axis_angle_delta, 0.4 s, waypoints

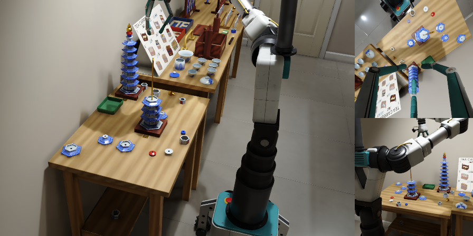R 542 -200 420, 10 -6 -99, 94 33 8, 48, tips 0 -30 200, 26 15 199, -26 15 199. Base. Camera 96 1237 979, 18 -81 -55, -97 -25 6

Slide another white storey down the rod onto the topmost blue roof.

position: 2.4 -13.5 -1.7; rotation: 0.10 -0.24 0.97 9.4; gripper: 4.8; thumb: 0.0 -0.1 0.1; index: 0.0 0.0 0.0; middle: 0.0 0.0 0.0
base: 0.0 0.0 0.0
